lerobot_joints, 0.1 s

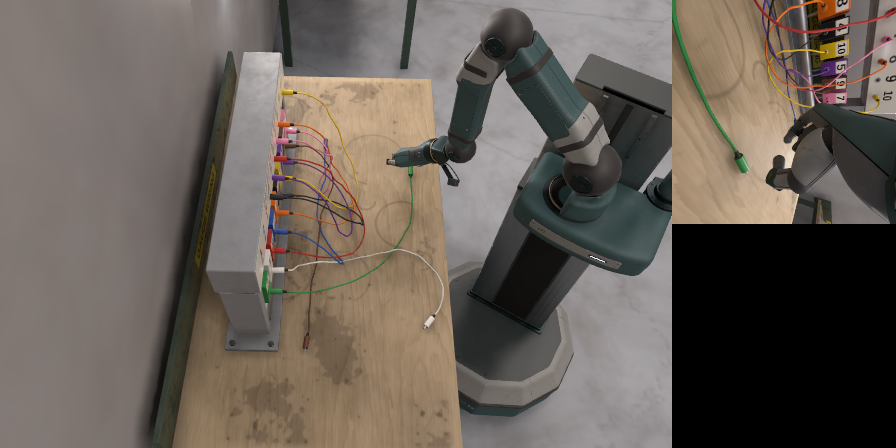R joints 93 44 138 -50 -51, 19 -440 69, -49 -32 -81, 58 -81 -3, 13, tips 18 27 106, 17 67 108, 6 44 74. Torso joints 703. Base. Camera 987 -36 1340, -45 -30 -84, -55 83 0
{"j1.pos": 93.1, "j2.pos": 43.7, "j3.pos": 137.9, "j4.pos": -49.9, "j5.pos": -51.2, "grip.pos": 14, "thumb_x.pos": 17.5, "thumb_y.pos": 27.0, "thumb_z.pos": 106.5, "index_x.pos": 17.1, "index_y.pos": 67.3, "index_z.pos": 108.1, "middle_x.pos": 6.2, "middle_y.pos": 43.6, "middle_z.pos": 74.2, "t1.pos": 703.1, "forward.pos": 0.0, "left.pos": 0.0, "turn_left.pos": 0.0}

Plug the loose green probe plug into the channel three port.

{"j1.pos": 95.3, "j2.pos": 46.9, "j3.pos": 137.7, "j4.pos": -53.7, "j5.pos": -50.2, "grip.pos": 14, "thumb_x.pos": 17.0, "thumb_y.pos": 26.8, "thumb_z.pos": 106.0, "index_x.pos": 17.0, "index_y.pos": 67.3, "index_z.pos": 108.1, "middle_x.pos": 6.2, "middle_y.pos": 43.6, "middle_z.pos": 74.7, "t1.pos": 703.1, "forward.pos": 0.0, "left.pos": 0.0, "turn_left.pos": 0.0}
